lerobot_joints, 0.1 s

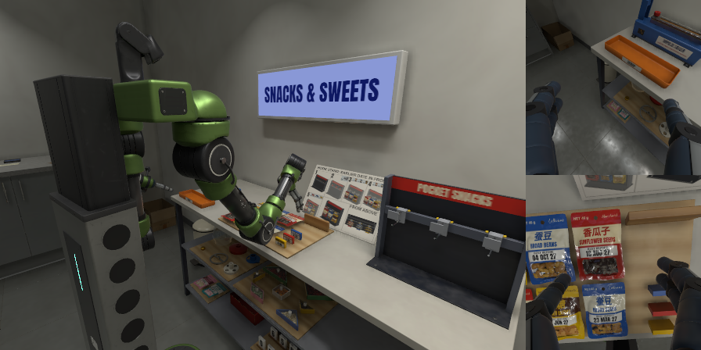R joints -4 32 96 37 -104 116, 658 -126 120, 19 -4 -98, -16 -99 1, 112, tips 0 -65 145, 12 63 147, -12 64 147. L joints 75 -9 142 71 -108 64, 340 500 160, 71 41 -57, 50 -87 0, 126, tips 0 75 145, 12 -74 147, -12 -74 147. Torso joints 517. Base. Camera -343 -743 591, 76 59 -26, 61 -79 -1
{"right_j1.pos": -3.7, "right_j2.pos": 31.8, "right_j3.pos": 96.2, "right_j4.pos": 36.9, "right_j5.pos": -103.9, "right_j6.pos": 115.7, "right_grip.pos": 88, "right_thumb_x.pos": 0.0, "right_thumb_y.pos": -65.1, "right_thumb_z.pos": 145.3, "right_index_x.pos": 11.5, "right_index_y.pos": 63.4, "right_index_z.pos": 146.9, "right_middle_x.pos": -11.5, "right_middle_y.pos": 63.7, "right_middle_z.pos": 146.6, "left_j1.pos": 75.4, "left_j2.pos": -8.7, "left_j3.pos": 141.9, "left_j4.pos": 71.0, "left_j5.pos": -108.2, "left_j6.pos": 64.1, "left_grip.pos": 100, "left_thumb_x.pos": 0.0, "left_thumb_y.pos": 75.2, "left_thumb_z.pos": 145.4, "left_index_x.pos": 11.5, "left_index_y.pos": -74.1, "left_index_z.pos": 146.5, "left_middle_x.pos": -11.5, "left_middle_y.pos": -74.1, "left_middle_z.pos": 146.5, "t1.pos": 516.8, "forward.pos": 0.0, "left.pos": 0.0, "turn_left.pos": 0.0}

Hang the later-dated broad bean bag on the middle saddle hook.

{"right_j1.pos": -9.1, "right_j2.pos": 40.5, "right_j3.pos": 80.3, "right_j4.pos": 36.6, "right_j5.pos": -99.8, "right_j6.pos": 119.8, "right_grip.pos": 89, "right_thumb_x.pos": 0.0, "right_thumb_y.pos": -65.6, "right_thumb_z.pos": 146.0, "right_index_x.pos": 11.5, "right_index_y.pos": 63.7, "right_index_z.pos": 146.8, "right_middle_x.pos": -11.5, "right_middle_y.pos": 64.2, "right_middle_z.pos": 147.2, "left_j1.pos": 75.5, "left_j2.pos": -8.7, "left_j3.pos": 141.9, "left_j4.pos": 71.1, "left_j5.pos": -108.3, "left_j6.pos": 64.0, "left_grip.pos": 100, "left_thumb_x.pos": 0.0, "left_thumb_y.pos": 75.2, "left_thumb_z.pos": 145.4, "left_index_x.pos": 11.5, "left_index_y.pos": -74.1, "left_index_z.pos": 146.5, "left_middle_x.pos": -11.5, "left_middle_y.pos": -74.1, "left_middle_z.pos": 146.5, "t1.pos": 516.8, "forward.pos": 0.1, "left.pos": 0.1, "turn_left.pos": 0.0}
